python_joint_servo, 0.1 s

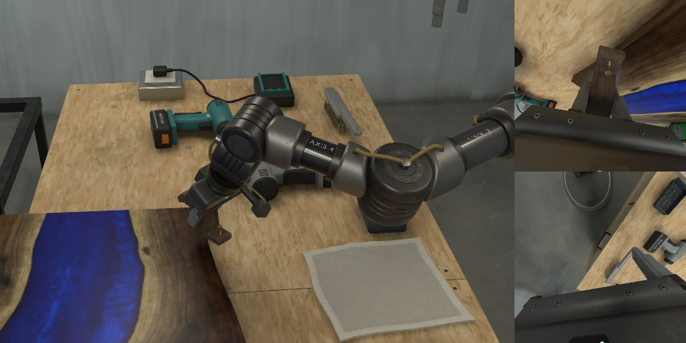R joints 156 -6 -117 97 -40 61 -154, 383 47 341, 0 0 -100, 0 100 0, 110. L joints 56 75 -34 67 -78 -6 71, 533 684 84, 51 -6 -86, 7 100 -2, 33. Torso joints 777. Camera -240 1454 851, 54 -66 -52, -77 -64 0
right.servo_j([2.724, -0.111, -2.037, 1.685, -0.702, 1.058, -2.696])
right.gripper.move(0.110)
left.servo_j([0.970, 1.317, -0.600, 1.175, -1.359, -0.099, 1.235])
left.gripper.move(0.033)
torso.move(0.777)

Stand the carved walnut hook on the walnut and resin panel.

right.servo_j([2.725, -0.111, -2.036, 1.685, -0.703, 1.060, -2.696])
left.servo_j([1.129, 1.232, -0.714, 0.991, -1.329, -0.244, 1.292])
left.gripper.move(0.000)
